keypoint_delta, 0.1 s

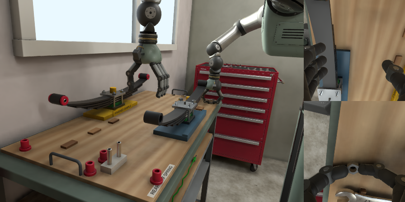R 353 331 1229, -2 100 0, -99 -2 12, 13, tips 0 -18 128, 23 98 133, 0 13 130, -23 98 133. L -12 153 717, 0 100 -1, -91 1 41, 93, tips 0 56 145, 23 -54 147, 0 -54 147, -23 -54 147. Base. Camera 343, 1 26 97, 100 -5 0

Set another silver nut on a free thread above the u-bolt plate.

R501502502491499501517500498t500502500i500494505m500496498r500494505 L500500500496500502504500499t500500500i500500500m500500500r500500500 B500500500
